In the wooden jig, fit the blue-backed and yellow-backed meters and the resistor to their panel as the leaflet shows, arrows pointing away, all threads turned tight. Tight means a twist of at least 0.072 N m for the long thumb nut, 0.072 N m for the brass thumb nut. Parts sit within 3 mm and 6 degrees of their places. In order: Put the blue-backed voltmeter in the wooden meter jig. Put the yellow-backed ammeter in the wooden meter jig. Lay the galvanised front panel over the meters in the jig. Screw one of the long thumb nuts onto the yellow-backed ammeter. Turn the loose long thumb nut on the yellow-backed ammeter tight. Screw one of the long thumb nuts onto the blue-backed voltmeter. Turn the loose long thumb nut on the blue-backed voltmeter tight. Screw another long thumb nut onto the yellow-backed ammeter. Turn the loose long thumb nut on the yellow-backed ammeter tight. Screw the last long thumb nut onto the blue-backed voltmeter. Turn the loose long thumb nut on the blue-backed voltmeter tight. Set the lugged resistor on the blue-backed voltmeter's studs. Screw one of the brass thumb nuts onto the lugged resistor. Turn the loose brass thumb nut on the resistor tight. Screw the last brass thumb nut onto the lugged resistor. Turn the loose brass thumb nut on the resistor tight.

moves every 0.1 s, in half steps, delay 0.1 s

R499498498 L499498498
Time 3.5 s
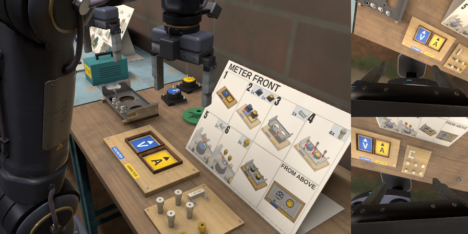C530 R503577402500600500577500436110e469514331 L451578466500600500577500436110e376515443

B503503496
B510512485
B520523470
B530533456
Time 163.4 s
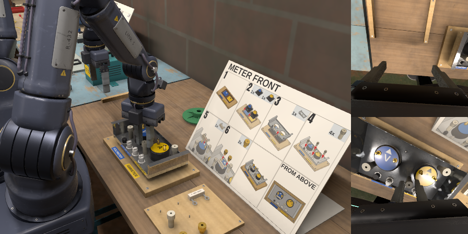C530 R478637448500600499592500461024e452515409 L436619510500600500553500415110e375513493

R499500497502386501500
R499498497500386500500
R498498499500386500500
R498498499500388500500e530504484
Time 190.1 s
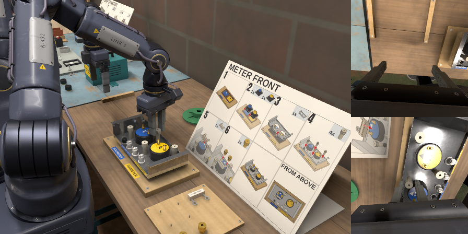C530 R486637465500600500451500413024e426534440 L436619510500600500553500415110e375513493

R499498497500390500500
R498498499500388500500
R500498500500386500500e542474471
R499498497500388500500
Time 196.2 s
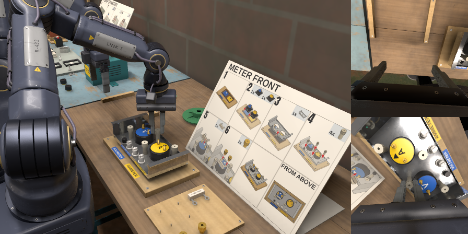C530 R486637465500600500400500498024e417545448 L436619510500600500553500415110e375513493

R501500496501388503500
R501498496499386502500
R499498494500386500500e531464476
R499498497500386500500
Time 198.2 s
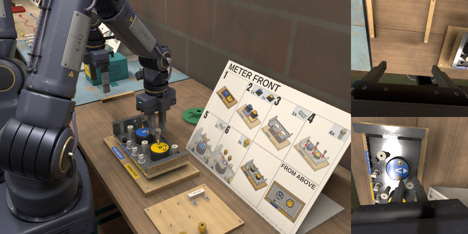C530 R486637465500600500569500573025e456521420 L436619510500600500553500415110e375513493

R498500499500388500500
R501498498500388500500e538504477
R499498497500390500500
R498498499500388500500
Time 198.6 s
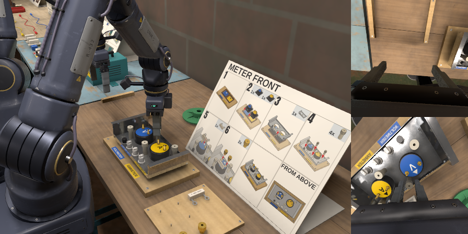C530 R486637464500600500485500599025e466522414 L436619510500600500553500415110e375513493

R498500499500388500500e535508481
R499498497500394500475
R499498497500428500500
R499498497502466501500
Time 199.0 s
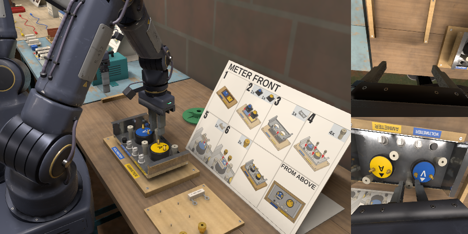C530 R486637464501600500426500567025e471523411 L436619510500600500553500415110e375513493

hold
R498500499
hold
hold
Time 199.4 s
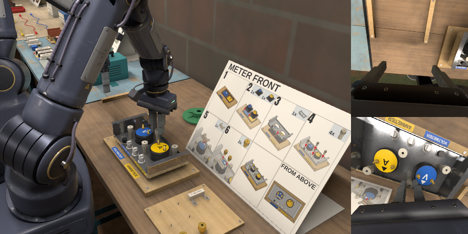C530 R486637464500600500417500555016e473523409 L436619510500600500553500415110e375513493

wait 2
R498500499500546500500
R498500499500592500500e471492521
R498500499500614500500
R498500499500614500500
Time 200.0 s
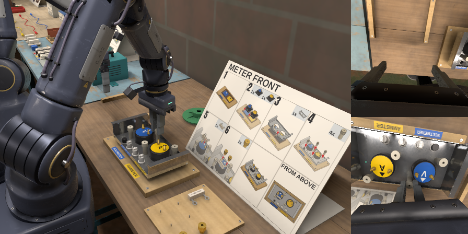C530 R486637464500600500438500578016e470523411 L436619510500600500553500415110e375513493

R498500499500616500500e460496526
R498502499500616500500
R498502499500614500500
R498502499500612500500e459500528
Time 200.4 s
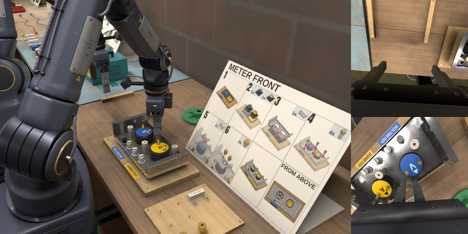C530 R486637464500600500525500597016e460521417 L436619510500600500553500415110e375513493

R498502499500614500500
R498502499500614500500
R497502498500614500500
R497500498500618500500e451510532
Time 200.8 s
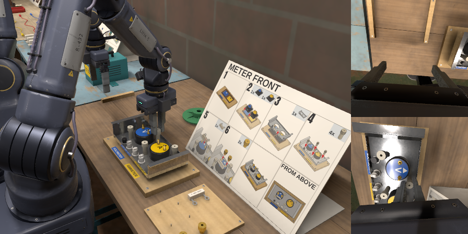C530 R486637464500600500582500558016e454521421 L436619510500600500553500415110e375513493

R497500498500614500500
R497500498500616500500
R497500498499614502500
R497500498499616502500e453520536
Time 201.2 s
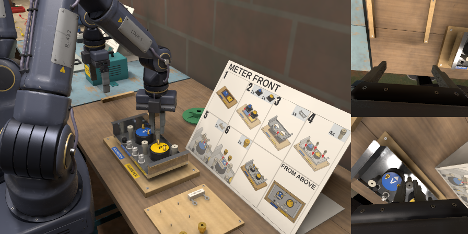C530 R486637464500600501598500479016e445523427 L436619510500600500553500415110e375513493

R497500498499616502500
R497500498500616500500
R497500498500616500500
R497500498499614502500e456532535
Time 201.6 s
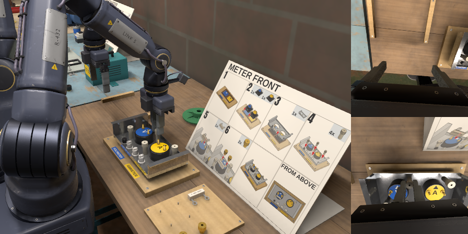C530 R486637464500600501550500414016e435527433 L436619510500600500553500415110e375513493

R496500499499614502500
R496500499499614502500
R496500499500614500500
R496500499500616500500e463540533
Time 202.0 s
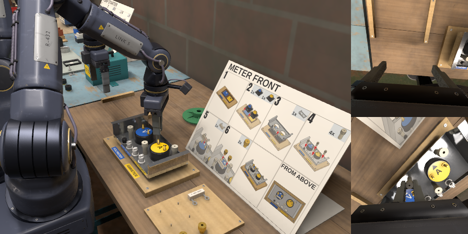C530 R486637464500600500471500404016e427533440 L436619510500600500553500415110e375513493

R496500499500616500500
R496500499499616502500
R497500498499614502500e473542525
R497500498500608500510
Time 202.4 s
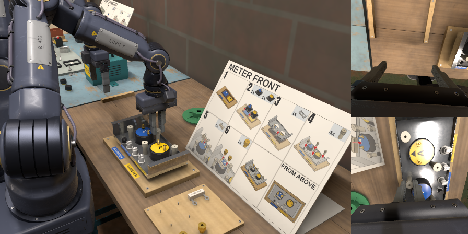C530 R486637464500600500411500455016e420541445 L436619510500600500553500415110e375513493

R497500498500556500509
R497500498499500502500
R497500498499444502500
R499500497500406500500e523472484
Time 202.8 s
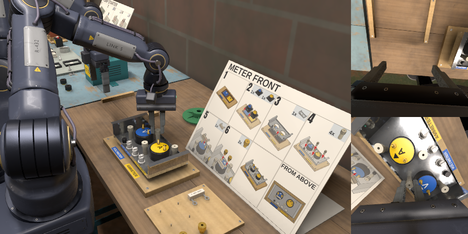C530 R486637465500600500400500497024e417545448 L436619510500600500553500415110e375513493

R499500497500390500500
R501500496500386500500
R499500494499388502500e534464475
R499498497501386503500
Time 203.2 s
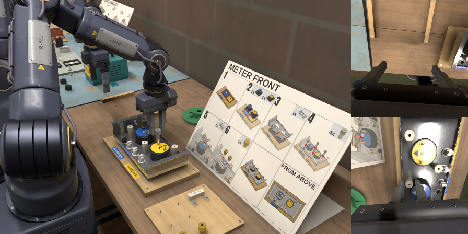C530 R486637465500600500426500433025e422538444 L436619510500600500553500415110e375513493

R499498497502388501500e534468475
R499498497502388501500
R499500497500388500500
R500498500500388500500
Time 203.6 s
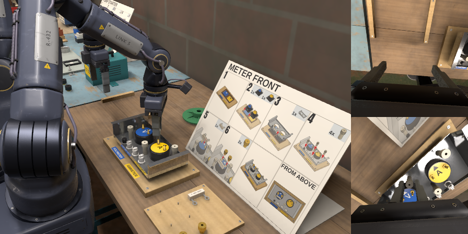C530 R486637464499600500498500400025e429531438 L436619510500600500553500415110e375513493

R499498497500388500500e539476471
R499498497502386501500
R499498497502386501500
R499498497502388501500e541484472
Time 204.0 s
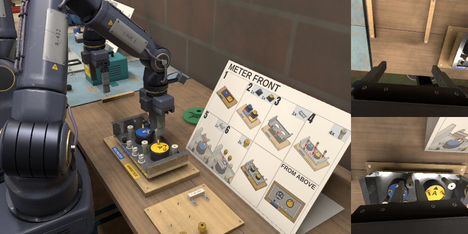C530 R486637464500600499570500429025e438526432 L436619510500600500553500415110e375513493

R499500497500390500500
R498500499500388500500
R501498498500390500500
R499498497502390501500
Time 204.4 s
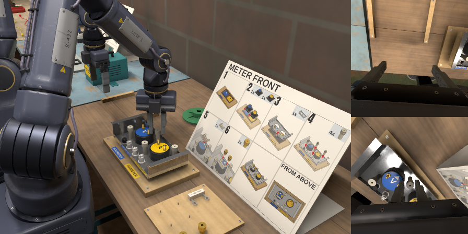C530 R486637465500600499600500502025e447523426 L436619510500600500553500415110e375513493

R499498497502388501500e540494474
R499498497502386501500
R498498499500388500500
R499500497500388500500
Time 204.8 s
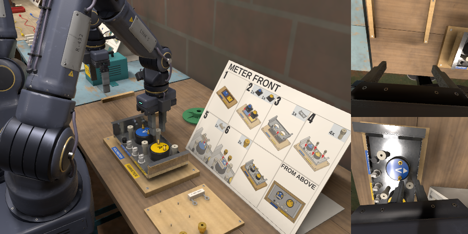C530 R486637464499600500568501573025e456521420 L436619510500600500553500415110e375513493

R499500497500388500500e536502479
R499498497502388501500
R498498499502388501500
R499498497502386501500e536506479
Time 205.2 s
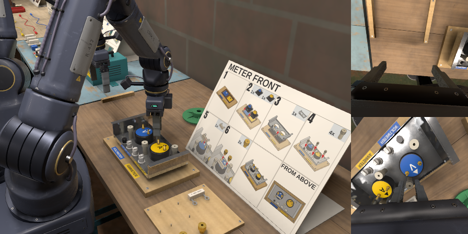C530 R486637464500600499496501600025e464522415 L436619510500600500553500415110e375513493

R499500497500388500500
R498500499500396500475
R498500499500426500500
R500498500502466501500
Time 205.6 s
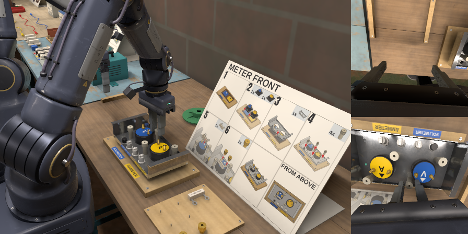C530 R486637464500600499426500567025e471523411 L436619510500600500553500415110e375513493

hold
hold
R499498497500500500500
hold
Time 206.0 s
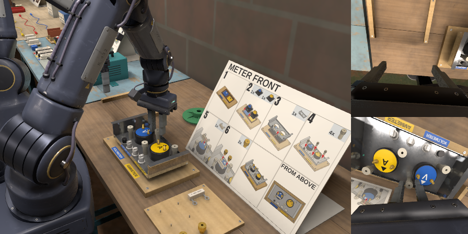C530 R486637465499600500417500555021e473524410 L436619510500600500553500415110e375513493

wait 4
R497498498
hold
hold
R497498498500546500500
R497500498500592500500e468492519
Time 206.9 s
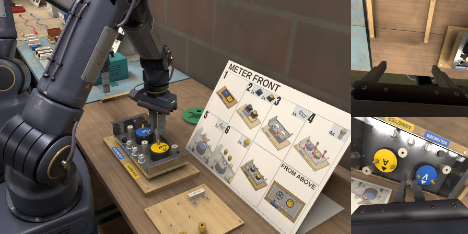C530 R486637464500600500416500555016e473523410 L436619510500600500553500415110e375513493

R496500499498614499500
R496500499498616499500
R497500498500616500500
R497500498500618500500e459496528
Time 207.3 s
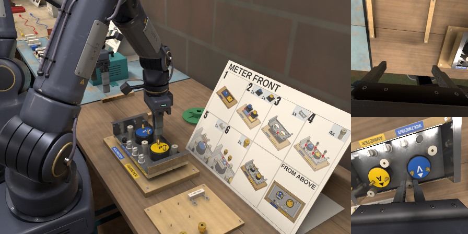C530 R486637464500600500473500596016e466522414 L436619510500600500553500415110e375513493

R496500499498616499500
R496500499498618499500
R496500499500614500500
R496500499499618502500e455506530
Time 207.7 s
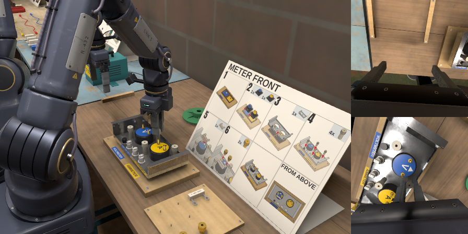C530 R486637464500600500552500586016e458521419 L436619510500600500553500415110e375513493

R496500499499618502500
R496500499498614499500
R496500499498616499500
R496500499499616502500e453514536
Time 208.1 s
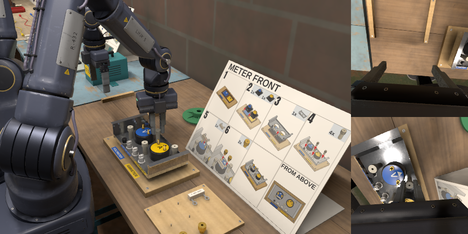C530 R486637464500600500598500520016e449522424 L436619510500600500553500415110e375513493

R496500499500618500500
R496500499500616500500
R496500499500618500500
R496500499500618500500e452526535
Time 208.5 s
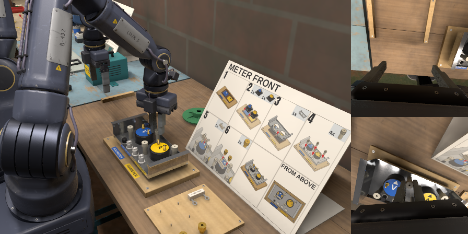C530 R486637464500600500581500442016e440525430 L436619510500600500553500415110e375513493

R496500499500616500500
R496500499500614500500
R496500499499616502500e457534534
R496500499497616501500
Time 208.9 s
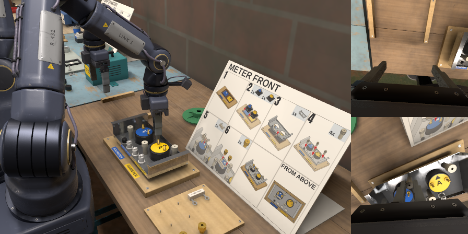C530 R486637464500600500512500401016e431530437 L436619510500600500553500415110e375513493

R496500499498616499500
R496500499498616499500e462538530
R496500499500618500500
R496500499500616500500e468544529
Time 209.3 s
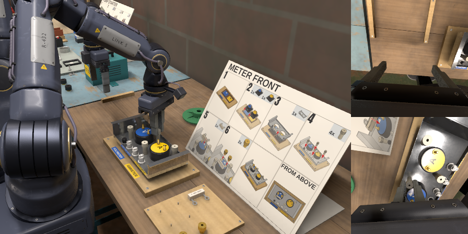C530 R486637464500600500436500423016e423537443 L436619510500600500553500415110e375513493

R496500499500616500500
R496500499500608500510
R496500499500560500508
R496500499500500500500e495506504
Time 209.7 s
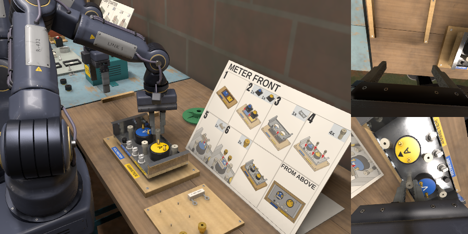C530 R486637464500600500400500493016e417545448 L436619510500600500553500415110e375513493

R497500498500444500500e507488493
R501498496500408500500
R499498494499390502500
R499498497500388500500e529464479
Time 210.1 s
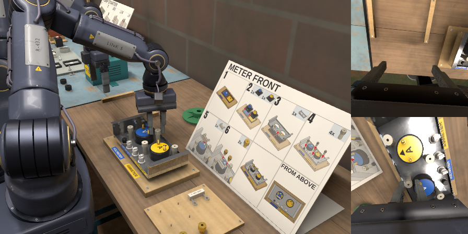C530 R486637465500600500406500466024e419543446 L436619510500600500553500415110e375513493

R498500496500386500500
R499500497500388500500
R501498498500388500500e538468473
R501498498500388500500
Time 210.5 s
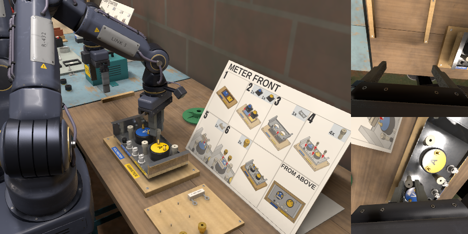C530 R486637464500600500459500409024e425535441 L436619510500600500553500415110e375513493

R498498499500388500500
R499498497499386502500e541472472
R499498497501386503500
R499498497502388501500
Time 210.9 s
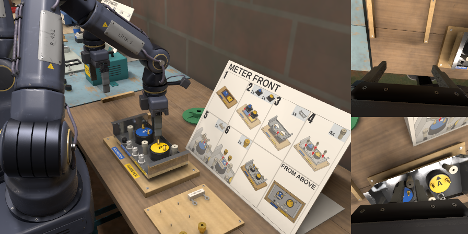C530 R486637464500600500537499407024e433528435 L436619510500600500553500415110e375513493

R499498497500388500500e539482471
R499500497500390500500
R498500499500388500500
R499498497500388500500e543486473
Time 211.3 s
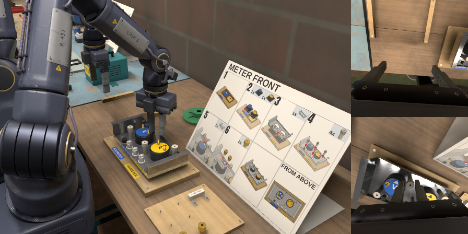C530 R486637465500600500596500471024e445523427 L436619510500600500553500415110e375513493

R499498497500388500500
R499500497500388500500
R499500497502388501500e540496474
R499498497502386501500
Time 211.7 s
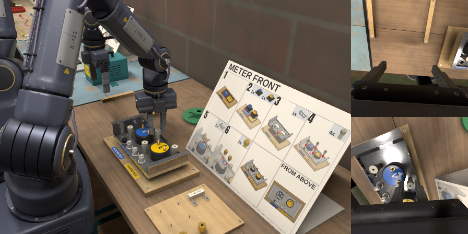C530 R486637465500600500592500540024e451522423 L436619510500600500553500415110e375513493

R499498497500388500500
R499498497500388500500
R499500497500390500500
R499500497500388500500e535504481
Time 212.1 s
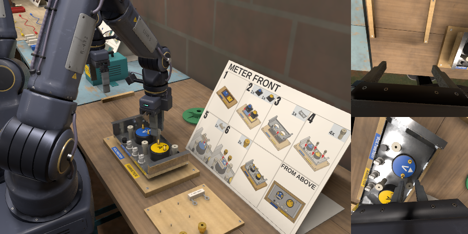C530 R486637464500600500534500594024e460521418 L436619510500600500553500415110e375513493

R498498499500388500500
R498498499500386500500
R500498500502388501500
R501500498500394500475e534508482
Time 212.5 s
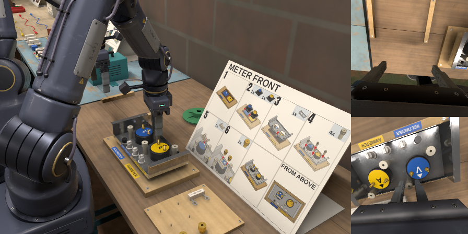C530 R486637464500600500457500590024e467522413 L436619510500600500553500415110e375513493

R499498497500428500500
R497498498500466500500
hold
hold
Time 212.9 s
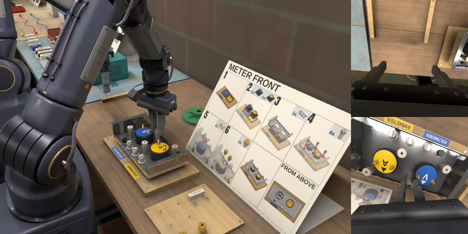C530 R486637464500600500417501555017e472523410 L436619510500600500553500415110e375513493

hold
hold
R497500501502546501500
R497500501502592501500e470492518
R496500499500616500500
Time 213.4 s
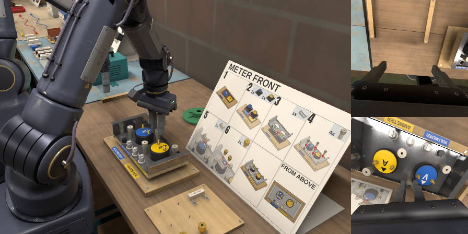C530 R486637464500600500422500563017e472523411 L436619510500600500553500415110e375513493

R496500499500618500500
R496500499500620500500
R496500499500620500500e457496527
R497500498500616500500
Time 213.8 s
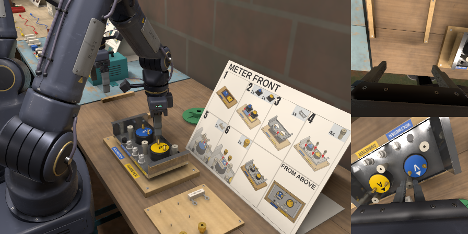C530 R486637464500600500493500600017e464522415 L436619510500600500553500415110e375513493

R497500498500618500500
R497500498500618500500e455502530
R497500498500616500500
R496500499498616499500
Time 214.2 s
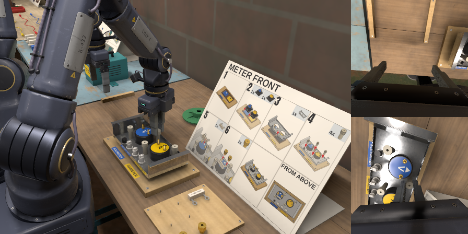C530 R486637464500600500569500573017e456521420 L436619510500600500553500415110e375513493

R496500499498616499500
R497500498500616500500e453512533
R497500498500616500500
R496500499500616500500
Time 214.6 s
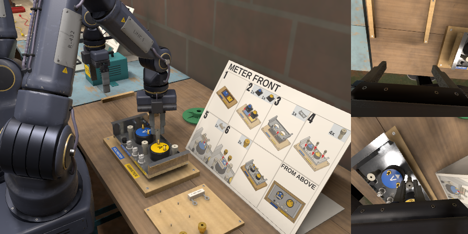C530 R486637464500600500600500499017e447523426 L436619510500600500553500415110e375513493

R496500499500618500500
R496500499500618500500e449524535
R496500499500618500500
R496500499500618500500
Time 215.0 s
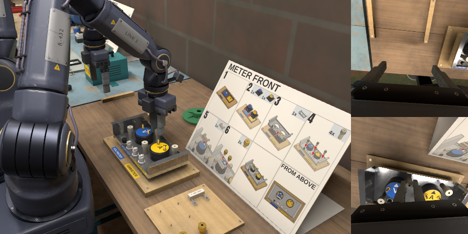C530 R486637464500600500568500427017e438526432 L436619510500600500553500415110e375513493

R496500499500618500500e455532534
R494500498500616500500
R494500498500618500500
R496500499499618502500e460540533
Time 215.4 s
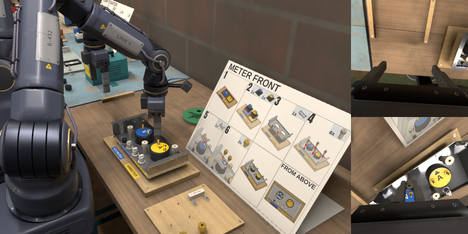C530 R486637464500600500492500400017e429532439 L436619510500600500553500415110e375513493

R496500499499616502500
R496500499499616502500
R496500499500616500500e466542528
R496500499500618500500
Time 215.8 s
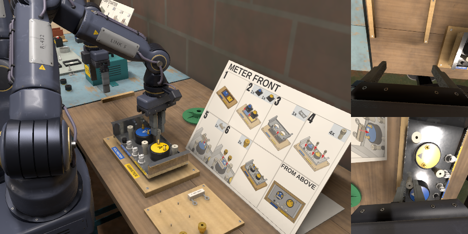C530 R486637464500600500421500438017e422539444 L436619510500600500553500415110e375513493

R496500499500610500510
R496500499499560502508
R496500499501500503500e499506504
R496500499501444503500
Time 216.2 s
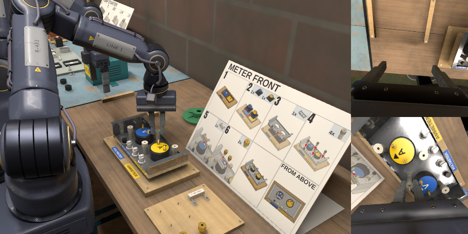C530 R486637464500600500400500500018e417546448 L436619510500600500553500415110e375513493

R497498498500408500500
R499500497500390500500
R501500496500390500500e529466479
R500500493500388500500
